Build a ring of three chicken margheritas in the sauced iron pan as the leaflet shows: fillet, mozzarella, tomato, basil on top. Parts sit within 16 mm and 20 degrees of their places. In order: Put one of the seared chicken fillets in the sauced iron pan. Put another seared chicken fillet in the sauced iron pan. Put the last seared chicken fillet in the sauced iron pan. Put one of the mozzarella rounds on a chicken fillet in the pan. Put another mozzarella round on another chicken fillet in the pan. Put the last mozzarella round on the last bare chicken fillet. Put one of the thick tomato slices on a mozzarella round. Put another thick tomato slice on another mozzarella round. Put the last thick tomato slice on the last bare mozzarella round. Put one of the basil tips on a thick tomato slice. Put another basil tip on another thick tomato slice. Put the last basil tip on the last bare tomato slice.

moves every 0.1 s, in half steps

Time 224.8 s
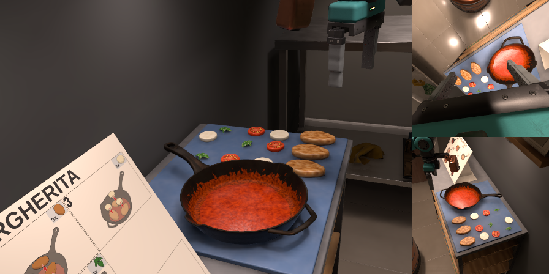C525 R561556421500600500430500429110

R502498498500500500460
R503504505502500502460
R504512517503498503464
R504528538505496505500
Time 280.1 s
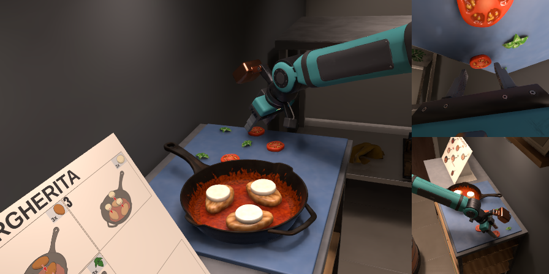C525 R527619512465579551418500443058

R493522505
R495518505
hold
hold
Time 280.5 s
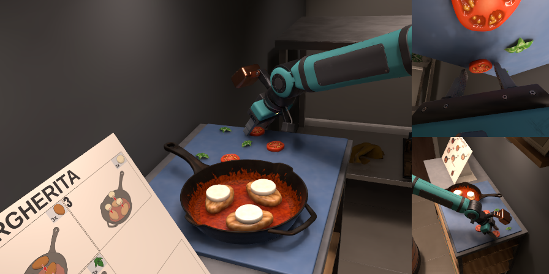C525 R526622513465579551418500443058

hold
R498498498
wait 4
R501496496
hold
hold
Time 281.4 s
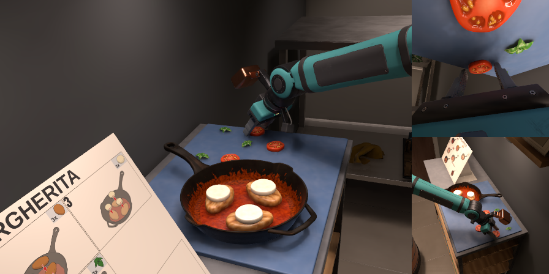C525 R526622513465579551418500443058

R499498496500500500497
R498498498500500500496
hold
R500496498500500500497
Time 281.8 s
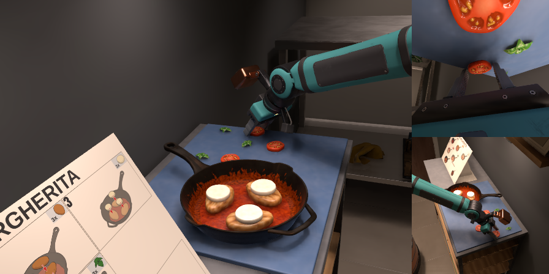C525 R525622512465579551418500443054

hold
R500496498500500500497
hold
R500498498500500500497
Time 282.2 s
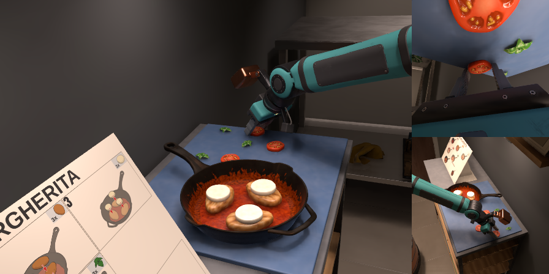C525 R525622512465579551418500443048

hold
hold
R501490496
R501478494500500500497
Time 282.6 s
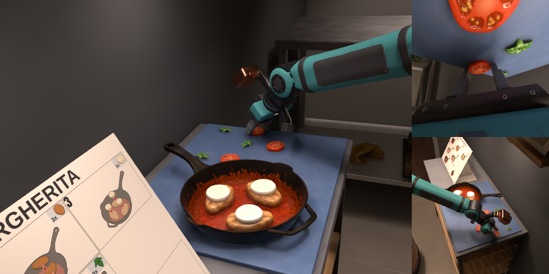C525 R525622512465579550418500443045

R499462477500498500496
R496450452500496500508
R495446421502492500500
R493448394502488500508
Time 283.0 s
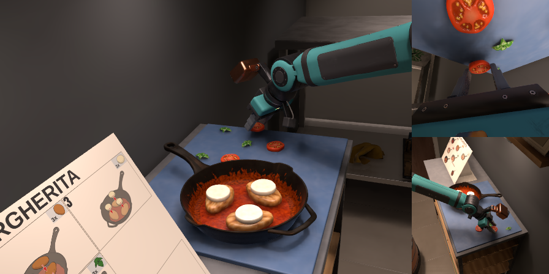C525 R525615505464579550419500441043

R492456377500486500500
R492462369500486500500
R491468365498486500500
R492472363498486500500
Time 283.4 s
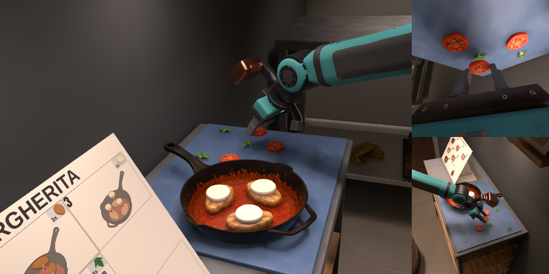C525 R523609484460578547424500435042

R492474363498486500508
R492478363500484500500
R492480363500484500500
R492484361500484500500
